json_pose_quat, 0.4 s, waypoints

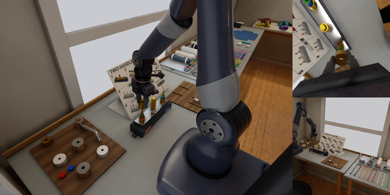R 398 -76 177, 0 1 -100, -96 28 0, 39. Base. Camera 56 388 655, 45 -65 -61, -81 -59 3
{"arm": {"position": [0.398, -0.076, 0.177], "rotation": [0.002, -0.598, 0.801, 0.003], "gripper": 0.039}, "base": [0.000, 0.000, 0.000]}

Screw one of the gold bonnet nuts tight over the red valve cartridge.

{"arm": {"position": [0.396, -0.078, 0.144], "rotation": [0.001, -0.604, 0.797, 0.002], "gripper": 0.029}}
